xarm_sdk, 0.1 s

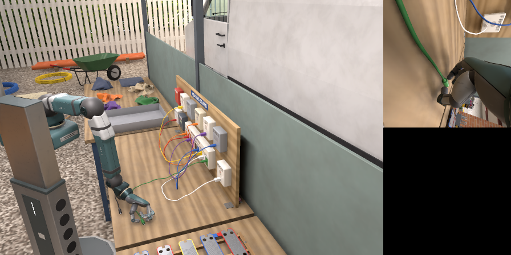R -27 -572 6, -57 -42 -71, 60 -80 0, 14, tips 17 27 106, 17 67 107, 6 44 74. Base. Camera -909 -1314 964, 81 43 -40, 45 -89 -4
arm.set_servo_cartesian([-27.5, -571.5, 5.8, -179.6, 45.0, 37.0])
arm.set_gripper_position(121)
arm.move_thumb(17.4, 26.7, 106.5)
arm.move_index(17.2, 67.3, 107.4)
arm.move_middle(6.4, 43.5, 74.5)
base.move(0.0, 0.0, 0.0)

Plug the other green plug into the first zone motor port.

arm.set_servo_cartesian([-27.9, -571.7, 1.4, -179.7, 45.0, 37.0])
arm.set_gripper_position(123)
arm.move_thumb(17.2, 27.1, 105.9)
arm.move_index(17.2, 67.7, 106.8)
arm.move_middle(6.4, 43.6, 74.6)
